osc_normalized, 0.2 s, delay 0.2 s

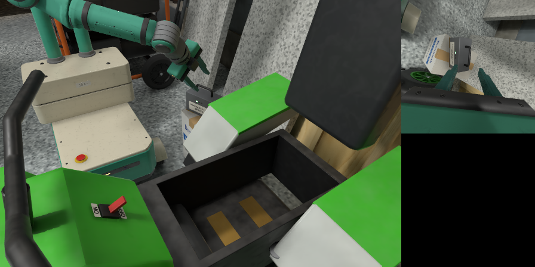R 134 377 466, -27 57 -78, -23 74 63, 64. Camera 963 -85 970, -68 38 -63, 49 87 0

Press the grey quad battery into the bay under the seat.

[-0.035, 0.024, -0.034, 0.040, 0.008, 0.021, 0.06]
